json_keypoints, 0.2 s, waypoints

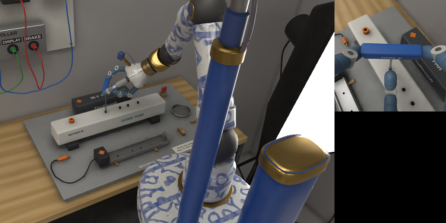R 524 90 1025, 37 64 -67, 59 -72 -37, 58, tips 0 -49 146, 44 28 146, -8 5 137. Base. Camera -475 548 1797, 65 -46 -61, -50 -86 11
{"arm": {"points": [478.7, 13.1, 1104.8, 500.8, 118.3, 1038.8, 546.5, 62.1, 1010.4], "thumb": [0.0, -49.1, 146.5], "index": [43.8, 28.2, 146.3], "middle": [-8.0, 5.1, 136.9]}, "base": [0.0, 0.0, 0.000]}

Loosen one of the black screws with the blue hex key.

{"arm": {"points": [516.4, -0.1, 1102.7, 505.2, 102.5, 1033.9, 555.9, 73.2, 1010.8], "thumb": [-1.0, -15.8, 137.5], "index": [16.9, -9.9, 133.3], "middle": [-7.9, 5.2, 137.0]}, "base": [-0.1, 0.2, 0.000]}
